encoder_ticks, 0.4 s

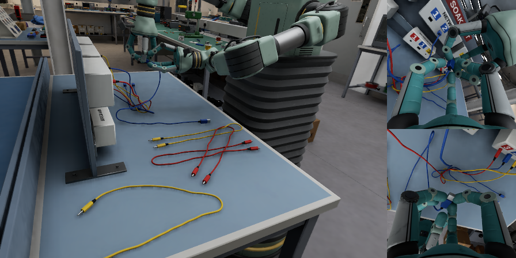R joints 108 13 -112 74 -101 91 -53, 598 -65 185, 10 -1 -99, -14 -99 0, 11, tips 0 -18 132, 9 6 131, -9 8 131. L joints 74 10 -106 114 22 -122 -40, 567 -54 191, 98 -17 -2, 1 -5 100, 26, tips 0 21 146, 18 -11 147, -18 -10 146. Torso joints 400. Base. Camera 828 814 384, -41 -79 -46, -90 43 8
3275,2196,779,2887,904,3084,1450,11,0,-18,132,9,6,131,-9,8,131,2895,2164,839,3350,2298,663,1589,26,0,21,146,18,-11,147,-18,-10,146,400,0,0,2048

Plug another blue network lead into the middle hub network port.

3277,2197,780,2886,905,3085,1448,0,0,-7,125,9,-1,128,-9,-2,129,2909,2161,832,3341,2306,675,1595,26,0,21,146,19,-11,147,-18,-10,146,399,0,0,2048
